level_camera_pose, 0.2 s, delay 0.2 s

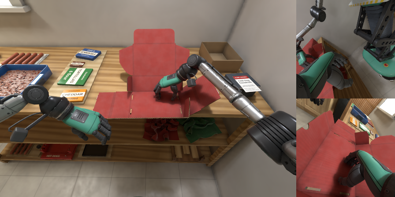R 85 477 450, 1 100 -4, -98 2 20, 51, tips 15 13 125, 21 79 125, 4 79 124, -12 82 122, -27 84 110. L -189 437 211, 0 100 0, -99 0 16, 53, tips 15 -13 124, 21 -81 126, 4 -81 125, -12 -82 122, -27 -84 109. Base. Head 3 43. Camera 1344, 0 73 68, 100 0 0
R521619362501600496402502520051t500500500i500500500m500500500r500500500l500500500 L453609303500600500401500516053t500500500i500500500m500500500r500500500l500500500 B500500500 E500500

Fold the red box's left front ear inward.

R522622362503600494402504520056i500504500m499506503 L453610304500600500401500516053t500499500m500501499r500501500
